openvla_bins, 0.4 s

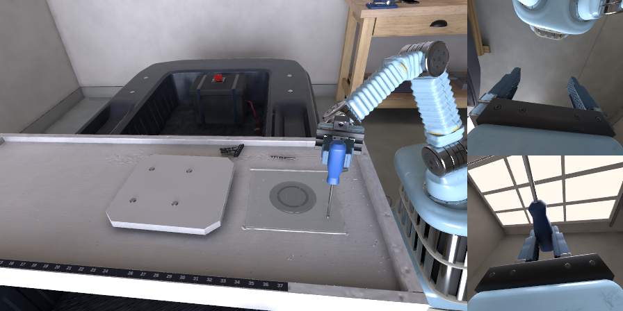R 195 2 568, -35 41 -84, 94 14 -32, 29. L 819 -76 585, 7 81 59, 99 2 -14, 94. Camera 1298, -7 -81 -59

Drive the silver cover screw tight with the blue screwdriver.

128 128 127 123 79 93 1 128 128 128 128 128 128 255
